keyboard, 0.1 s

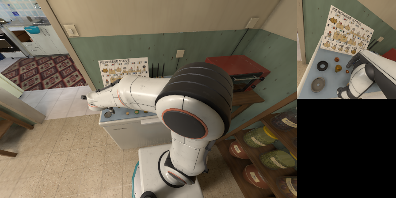R -232 597 433, -11 99 6, 31 -2 95, 57, tips 21 13 177, 21 120 178, 9 62 106, -14 57 94, -31 55 85. Base. Head -8 50. Camera 708, 0 77 64, 100 0 0

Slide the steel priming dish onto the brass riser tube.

> a13 f5 s5 q4
